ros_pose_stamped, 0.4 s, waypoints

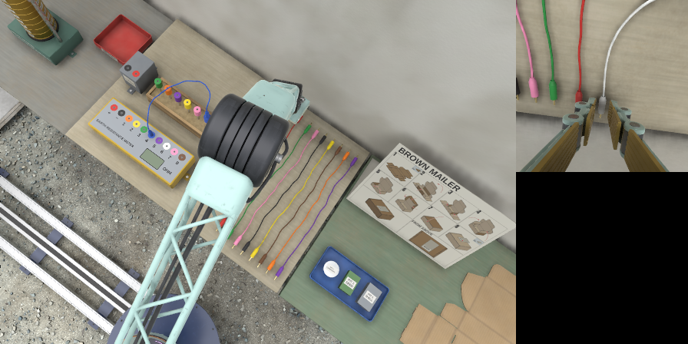R 1025 146 39, 37 1 -93, 0 100 1, 24. Camera 419 0 1282, 26 8 -96, 58 -81 9
pose: {position: {x: 1.0245, y: 0.1456, z: 0.0387}, orientation: {x: -0.002, y: 0.982, z: 0.003, w: 0.191}}
gripper: {position: 0.0240}

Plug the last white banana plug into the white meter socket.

pose: {position: {x: 1.0235, y: 0.1455, z: 0.0297}, orientation: {x: 0.002, y: 0.982, z: -0.002, w: 0.190}}
